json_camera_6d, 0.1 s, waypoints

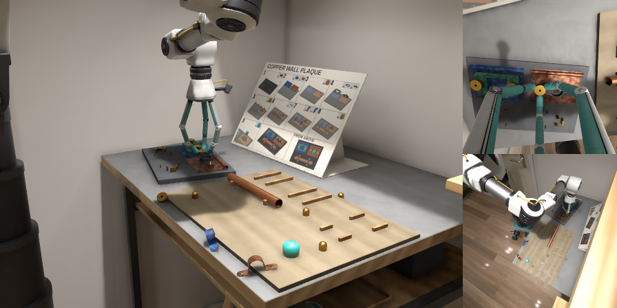R -82 -13 1262, 1 96 29, -12 29 -95, 22, tips 0 -17 199, 15 9 199, -16 8 199. Base. Camera 406, -1 -96 -29
{"arm": {"position": [-0.082, -0.013, 1.262], "rotation": [0.993, 0.029, -0.115, -0.118, 0.289, -0.950], "gripper": 0.022, "thumb": [0.000, -0.017, 0.199], "index": [0.015, 0.009, 0.199], "middle": [-0.016, 0.008, 0.199]}, "base": [0.000, 0.000, 0.000]}

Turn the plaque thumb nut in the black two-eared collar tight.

{"arm": {"position": [-0.082, -0.011, 1.262], "rotation": [0.868, 0.142, -0.476, -0.497, 0.254, -0.830], "gripper": 0.005, "thumb": [0.000, -0.009, 0.196], "index": [0.002, 0.001, 0.194], "middle": [-0.001, 0.001, 0.194]}, "base": [0.000, 0.000, 0.000]}
